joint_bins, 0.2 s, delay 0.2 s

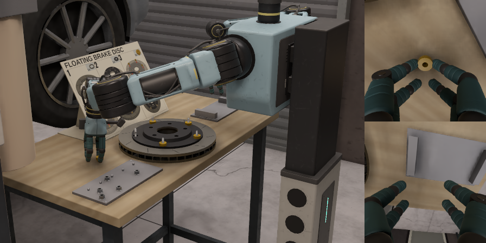R joints 93 78 -99 119 -90 89 -58, 382 -324 968, -10 -2 -99, 17 -99 0, 59, tips 19 -37 131, 19 38 131, -19 37 131, -19 -37 131. L joints 69 51 -85 95 69 -80 5, 502 257 871, 7 8 -99, -76 66 0, 19, tips 19 17 131, 19 -18 131, -19 -14 129, -19 13 129. Torso joints 734. Base. Camera -565 1375 1546, 52 -78 -35, -84 -55 0

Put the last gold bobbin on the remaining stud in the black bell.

128 128 128 128 128 128 128 133 128 128 128 128 128 128 128 128 128 128 128 128 137 121 134 136 133 112 139 5 128 130 131 128 124 132 128 124 131 128 133 131 128 128 128 128
